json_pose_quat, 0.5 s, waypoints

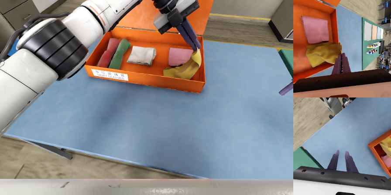R 335 -356 197, 0 0 -100, 84 55 0, 26. L 576 -177 167, -7 -66 -75, -7 -75 66, 3. Base. Head 0 55. Camera 142 0 461, 57 0 -82, 0 -100 0
{"right": {"position": [0.335, -0.356, 0.197], "rotation": [0.001, -0.476, -0.880, 0.002], "gripper": 0.026}, "left": {"position": [0.576, -0.177, 0.167], "rotation": [0.354, 0.934, -0.047, -0.018], "gripper": 0.003}, "base": [0.000, 0.000, 0.000], "head": [-0.001, 0.959]}

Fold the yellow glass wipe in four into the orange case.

{"left": {"position": [0.572, -0.196, 0.130], "rotation": [0.390, 0.919, -0.045, -0.021]}}
